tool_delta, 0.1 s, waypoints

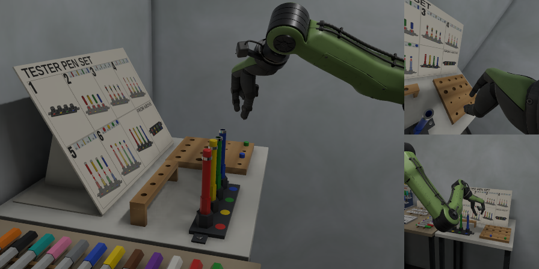R 90 195 777, -5 99 15, -32 -16 93, 11, tips 15 28 125, 15 65 125, 6 44 74, -10 40 66. Camera 1208, 1 31 95, 100 -3 0

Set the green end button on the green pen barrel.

R474543507502495526499t501499499i500500500m500500500r500500499
